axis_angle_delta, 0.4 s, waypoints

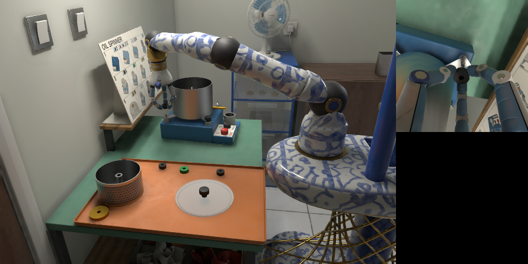R 630 -172 148, -5 -3 -100, 94 -34 -3, 20, tips 0 -19 146, 15 9 146, -15 9 146. Base. Camera 280 945 594, 17 -88 -44, -98 -18 -4

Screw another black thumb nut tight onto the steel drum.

position: 0.2 0.0 -2.8; gripper: 0.5; thumb: 0.0 1.0 -0.4; index: -1.1 -0.7 -0.6; middle: 1.1 -0.8 -0.6
base: 0.0 0.0 0.0
